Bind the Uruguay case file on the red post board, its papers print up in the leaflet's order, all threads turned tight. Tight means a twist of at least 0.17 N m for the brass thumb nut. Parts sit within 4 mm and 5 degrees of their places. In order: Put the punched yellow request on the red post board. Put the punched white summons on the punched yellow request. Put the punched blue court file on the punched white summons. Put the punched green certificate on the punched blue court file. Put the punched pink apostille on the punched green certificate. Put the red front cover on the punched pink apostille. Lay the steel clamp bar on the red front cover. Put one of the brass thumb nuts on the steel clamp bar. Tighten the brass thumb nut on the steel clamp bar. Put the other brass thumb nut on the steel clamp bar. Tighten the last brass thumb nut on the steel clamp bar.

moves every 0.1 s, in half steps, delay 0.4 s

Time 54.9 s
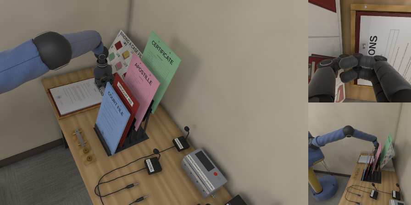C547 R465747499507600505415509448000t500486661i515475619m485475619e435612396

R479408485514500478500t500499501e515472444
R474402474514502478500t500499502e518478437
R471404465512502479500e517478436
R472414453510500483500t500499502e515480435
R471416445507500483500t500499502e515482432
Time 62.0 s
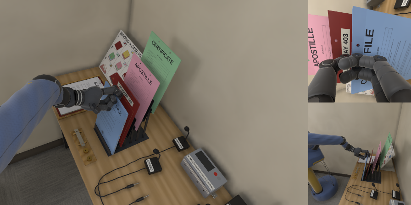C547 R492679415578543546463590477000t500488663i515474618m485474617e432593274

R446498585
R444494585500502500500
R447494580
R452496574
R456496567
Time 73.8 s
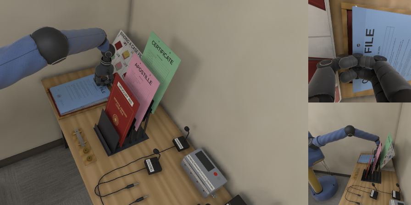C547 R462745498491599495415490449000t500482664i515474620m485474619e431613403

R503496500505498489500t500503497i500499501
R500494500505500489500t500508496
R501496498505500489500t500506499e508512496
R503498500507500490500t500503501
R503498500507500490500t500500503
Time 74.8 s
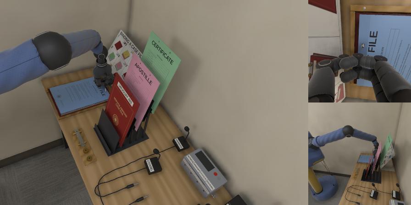C547 R465746499509599506415511448000t500485661i515475619m485475619e435611395

R483398486514500478500t500501498
R492388484512500479500t500501498
R504390481510500483500t500501498
R516390482507500487500t500501498
R520390482505502489500t500500499
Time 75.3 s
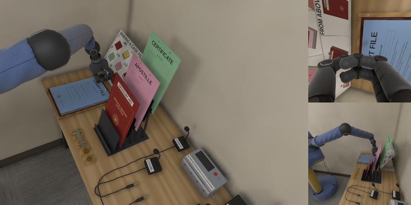C547 R464729499526595516419530450000t500483665i515475619m485475619e437601382

R521390481504502491500
R520392480504500491500e496472465
R521390481505500489500t500500501e493472465
R524388480504500488500e491470469
R521390481504500488500t500500501
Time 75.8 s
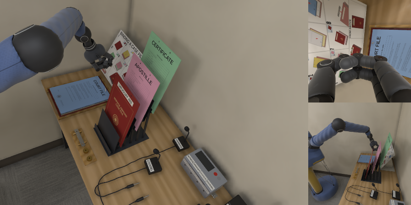C547 R468700494538589524424545454000t500485661i515475619m485475619e437589368

R520388482505502489500t500500501
R521392481504502491500t500499502
R522390479504500491500t500499502
R521390481505500489500t500499502
R521390481505500489500t500499502
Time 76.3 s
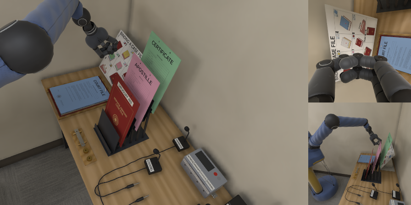C547 R474672489546584529428554456000t500485663i515475619m485475619e435580356

R521390481505502489500
R522390479505500489500
R528396471507500487500
R536404460508500486500
R550422445509502484500
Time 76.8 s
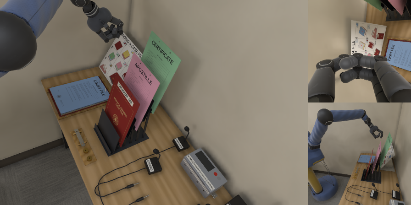C547 R481643485552579533433562459000t500483666i515475619m485475619e429571347

R558438433511502485500
R565460424509500484500
R568476419509500484500e520530414
R566486419509502484500e508520414
R563488420509502484500e510528414
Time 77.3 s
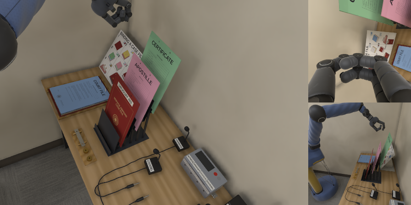C547 R492619474561570537441572464000t500483666i515475619m485475619e429568332

R566488419509502484500
R570490420509502484500
R574496428507500487500
R570500440505500494500
R543500464502502497500
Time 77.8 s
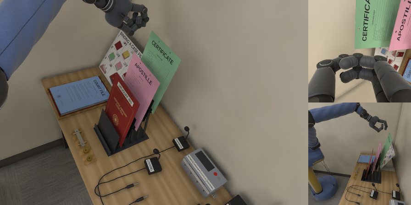C547 R510614454570557543451582470000t500483666i515475619m485475619e432576308

R512496487
hold
hold
R513498489
R527500483
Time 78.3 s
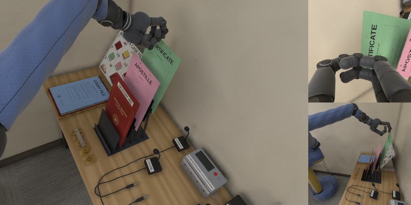C547 R527614439574550545457586474000t500483666i515475619m485475619e435584296

R521500485
hold
R497494498
hold
hold
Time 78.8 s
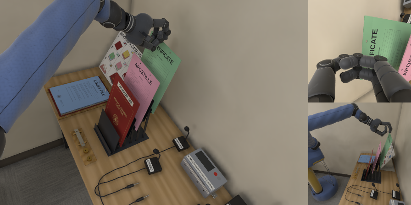C547 R531614437574550544457586474000t500483666i515475619m485475619e435585295

hold
hold
hold
R508508506501500498500
R519520514
R521528515500500497500
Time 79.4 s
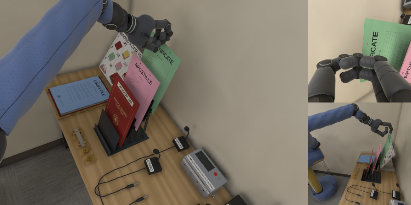C547 R531614437574550544457586474000t500483666i515475619m485475619e435585295

R512526511
R500522503
R494516495500500500500
R492510494501500498500
R492506494502500497500
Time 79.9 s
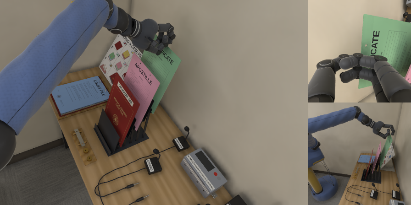C547 R535620440575549544458587474000t500483666i515475619m485475619e438587298

R492504494504498495500
R492502494504498495500
R492500494504500495500
R492502494504500495500
hold
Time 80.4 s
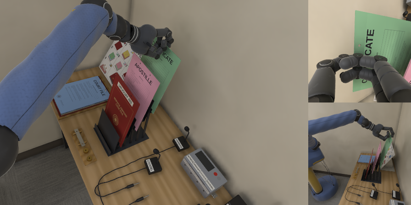C547 R534624439576547545460588475000t500483666i515475619m485475619e438590296

R497496498
hold
hold
Rt500514497
Rt500518492
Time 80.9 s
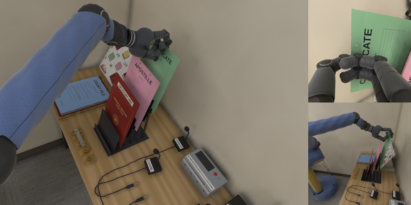C547 R533624439577544546463590477000t500483666i515475619m485475619e438591293

Rt500517492
Rt500517491
Rt500516491i500500501m500499501
Rt500516490
Rt500516490i500499502m500498502
Rt500516490i500498502m500497502
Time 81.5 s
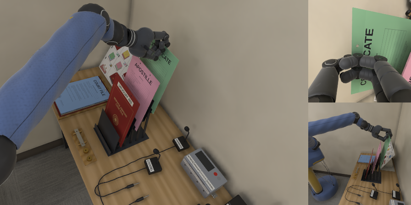C547 R533624439577544546463590477000t500498662i515475618m485475618e438591293

hold
Ri500497501m500497501
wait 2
R498492503
R495484511
R485478524502500497500
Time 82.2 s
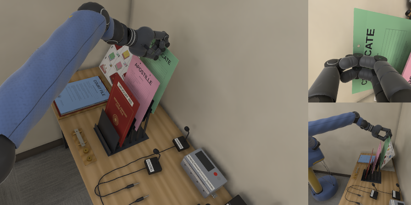C547 R533623439577544546462590477000t500500663i515473619m485473619e438591293

R477478535
R463484552
R455492566
R448496579
R444494585
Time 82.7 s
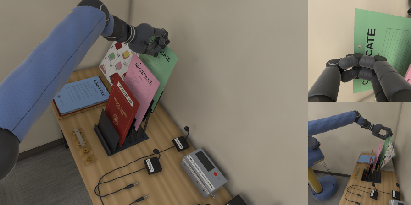C547 R532621443577543547463590477000t500502662i515474620m485474620e438590296

R444494585e514502584
R444494581e509500583
R448498576e500490579
R449494574
R446494579
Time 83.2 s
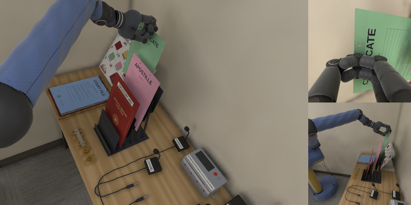C547 R518620465577543546464590477000t500502663i515474620m485474620e440586316

R443494582500500500500
R440498583
R429506577
R420516560
R411530535
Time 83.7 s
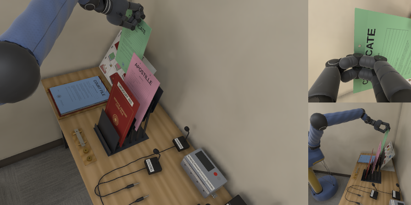C547 R506620485577543546463590477000t500502663i515474620m485474620e437580333

R407542507498498503500
R407550482
R410554467499500504500
R413558460499500504500
R416556459496500505500
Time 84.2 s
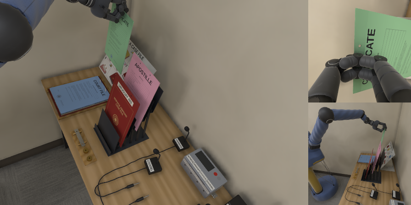C547 R483627501577544546463590477000t500502663i515474620m485474620e428571354

R417558458
R417558458496500505500
R416558456e483486517
R416556456e472474525
R416556456496502505500
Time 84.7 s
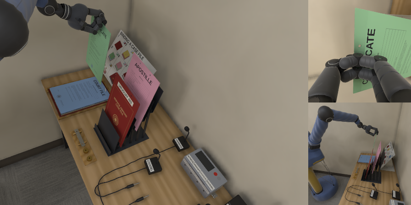C547 R462641493576545547461589476000t500502663i515474620m485474620e427569354

R417558458
R425560461496500505500
R437558467
R456558476
R473552486
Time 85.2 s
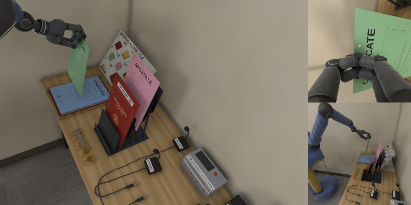C547 R438660481575548546459588475000t500502663i515474620m485474620e419562361

R487542491
R495526494
R496510495499500502500
hold
R497494498499500502500
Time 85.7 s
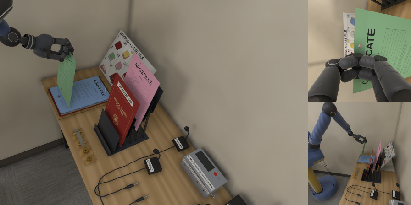C547 R428674477574549546458587474000t500502663i515474620m485474620e414561370

hold
hold
hold
hold
R497498498
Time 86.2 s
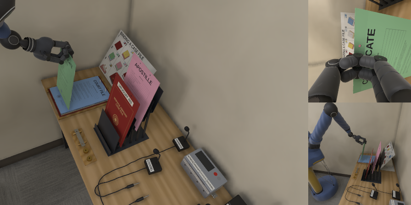C547 R428677476574550546457587474000t500502663i515474620m485474620e414562373

hold
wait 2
R501504498499500504500
R506514502496500509500
R522520514491500516500
R540522526489498519500
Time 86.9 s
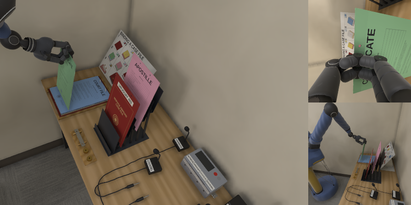C547 R428677476574550546457586474000t500502663i515474620m485474620e414563373

R559526535487498525500
R568532542485500528500
R572542544482500532500
R567550544482498532500
R561556539482498532500
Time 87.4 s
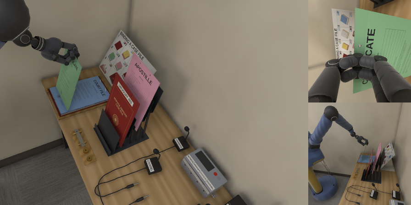C547 R437684482565564541445577467000t500502663i515474620m485474620e426573366

R557560534482500532500
R551564529482500532500
R541568525482498532500
R532570518482498532500
R523572512482500532500i500501498m500502498
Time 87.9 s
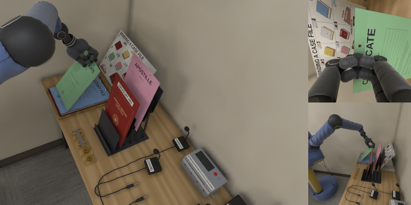C547 R454699493543586527426551456000t500502663i515474620m485474620e435587369

R516572509483500530500i500502497m500502497
R513572507483500530500i500502496m500502496
R508572503483500530500i500499497m500500497
R504570501485500528500i500497497m500497497
R503560500487500525500i500494498m500494498
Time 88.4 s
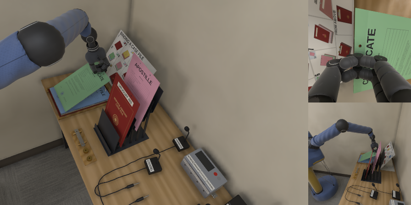C547 R462718497518598512417522449000t500503662i515475619m485476619e435596381

R501548498489500519500
R498532496492500514500
R497520498496500509500
R497508498498500506500
hold
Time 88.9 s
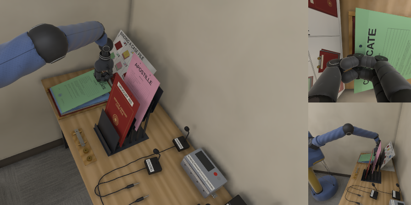C547 R463738498492600496415491448000t500503662i515475618m485475618e431610402

hold
hold
hold
R495502496500502503500
R494508495498502506500
R496508495498502506500
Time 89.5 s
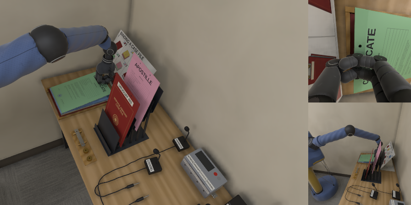C547 R463742498487599493416486448000t500503662i515474618m485474618e430613406

R497504498498502503500
R497504498498500503500
R497504498499500504500
hold
hold
Ri500501501m500501501
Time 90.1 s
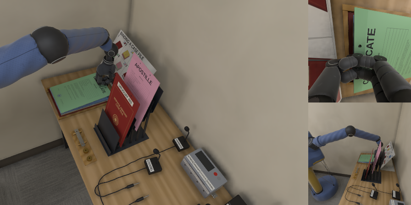C547 R462744498484598492415482450000t500503662i515474618m485474618e429615408

Ri500501502m500501502
hold
Ri500500504m500500503
Rt500489508i500499504m500499503
Rt500487506m500498503
Rt500491502i500498504
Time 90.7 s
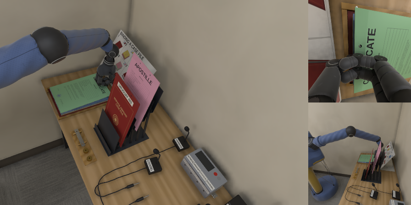C547 R462745498482598491416480450000t500504662i515475618m485475619e429616408

Rt500491501i500498502
Rt500491500i500499498m500500498
Rt500491500i500501496
R500500497t500492500i500503497m500501498
Rt500492500i500504498
Rt500491500i500502500
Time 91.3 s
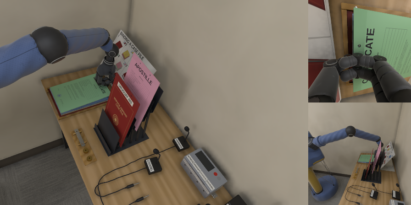C547 R462745498482598491416480450000t500495663i515473621m485474621e429616408

Rt500489503i500500501
Rt500488504
Rt500491501i500499501
R500500497498500499500t500492500
Rt500494499
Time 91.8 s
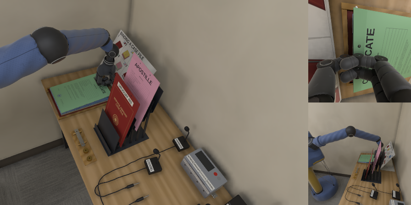C547 R462745498482598492416480450000t500485661i515476618m485474619e429616408

Rt500501498
Rt500507497
R497496498502500497500t500514496
R498496499505500494500t500515496
R501494498506500492500t500513498
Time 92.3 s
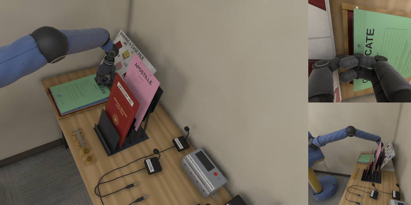C547 R462745498483598491416480450000t500477660i515475619m485474619e429616409

R501494498505498489500t500510500i500499500
R500492500505498489500t500503503i500499501
R497492500505500489500t500495506i500498501e511510488
R500494500507500490500t500485508i500498502e512510487
R501496498507500490500t500483507i500500501
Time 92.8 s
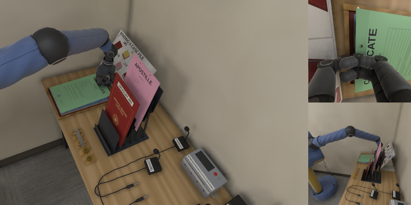C547 R463745498488599494415487449000t500491660i515475619m485475619e431615405

R503496500505500489500t500483506i500501499
R502498501505498489500t500485504
R502498501505498489500t500493501
R501494498507500490500t500506498
R501494498507500490500t500511497
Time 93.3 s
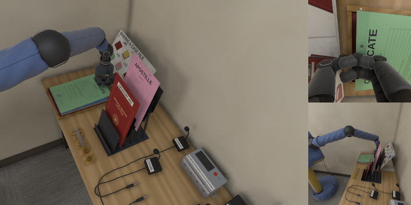C547 R464744499497600499414497449000t500478668i515474620m485475619e433613400

R501494498505500489500t500510498
R500490500505500489500
R500488500505500489500
R500472500508498486500
R498452499510500483500
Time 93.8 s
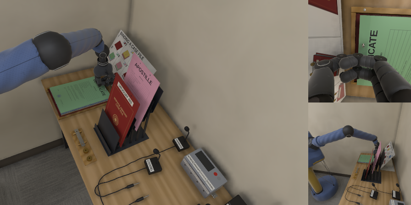C547 R465744499506600504415507448000t500479667i515474619m485475619e435612396

R489426492514500478500e519484450
R479406485516500474500e521480436
R482394477515500476500
R488390472512500479500
R496390468510500483500
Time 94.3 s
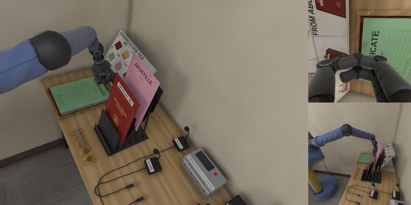C547 R465735499521597513417525449000t500482667i515474619m485475619e438607387

R503390465508500486500
R509390464507500487500
R510390463505502486500
R508390461505502486500e501476451
R509390464505502486500e499476450
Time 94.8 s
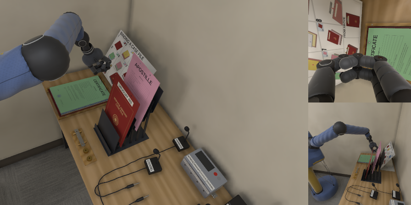C547 R464706492537589525424545453000t500482667i515474619m485475619e441597367

R510390463505500489500e486458451
R510390463505500489500e473440451
R508388461505502486500e461426452
R508390461505502486500e468440452
R513394458507500487500e482466443
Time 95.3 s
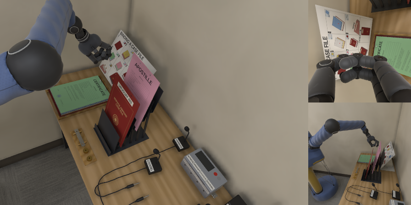C547 R467681484546583530429555457000t500482667i515474619m485475619e442591354

R523402450508500486500e491482434
R534416439509502484500e478468425
R544428428510502483500e478470415
R554446421510500483500e472470406
R562470417509500484500e483492404
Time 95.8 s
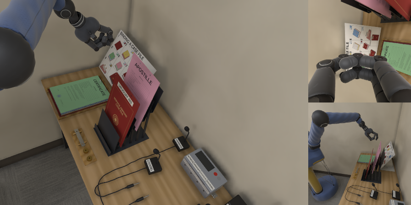C547 R471652474555576535436565460000t500482667i515474619m485475619e434576338

R569482414509502484500e500520404
R572490414509502484500e513542403
R574492415509502484500e511546402
R570490417509500484500e506544406
R572492424508500486500e502542418
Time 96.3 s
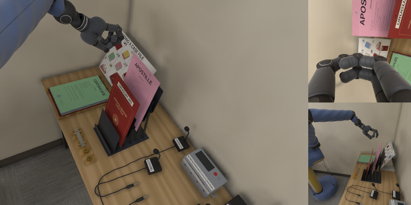C547 R488637452567562541447578468000t500482667i515474619m485475619e428570309

R571498435506502492500e506540437
R562502456e516550457
R545502471501500498500e520546475
R525502486e514528491
Re507510500
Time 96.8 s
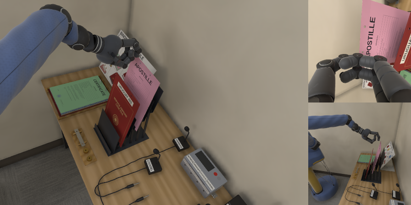C547 R506636433573551545456586473000t500482667i515474619m485475619e428578289

hold
hold
hold
hold
R498496499
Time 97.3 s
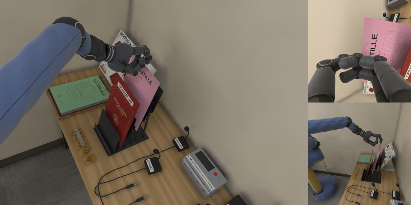C547 R515637427574550545457586474000t500482667i515474619m485475619e430585282

hold
hold
R496494499
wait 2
R498498499
hold
